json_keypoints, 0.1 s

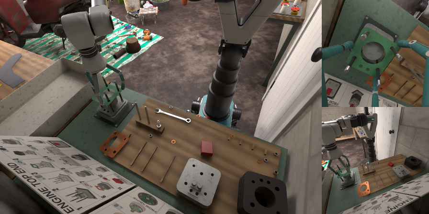R 445 -475 127, 0 1 -100, 18 98 1, 115, tips 0 -63 199, 56 31 200, -56 32 200. Base. Camera 846 -64 662, -57 -25 -78, -32 94 -7
{"arm": {"points": [445.3, -476.0, 247.0, 433.2, -541.5, 126.7, 457.5, -409.0, 127.4], "thumb": [0.0, -62.6, 199.5], "index": [56.3, 31.4, 199.5], "middle": [-55.8, 31.6, 199.8]}, "base": [0.0, 0.0, 0.000]}

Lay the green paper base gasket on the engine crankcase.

{"arm": {"points": [445.4, -475.9, 216.8, 434.8, -534.2, 96.5, 456.4, -416.2, 97.1], "index": [53.5, 31.1, 199.7], "middle": [-52.2, 30.5, 200.1]}, "base": [0.0, -0.1, 0.000]}
